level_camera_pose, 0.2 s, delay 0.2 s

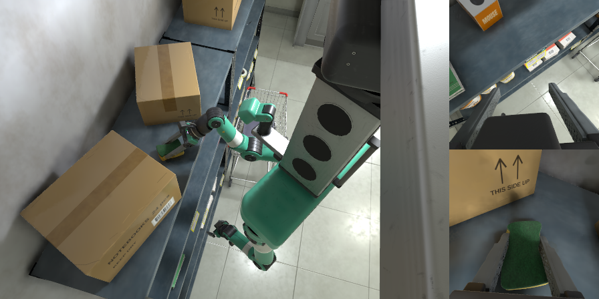R -196 1017 575, -77 60 -22, -28 0 96, 47. L -9 1677 448, -33 88 34, 72 0 70, 80. Base. Camera 2661, 3 87 50, 100 -3 0
R451754394423560478472500596047 L498919362467588534572500570080 B500500500

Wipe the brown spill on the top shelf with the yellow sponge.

R457755388426561473465500594045
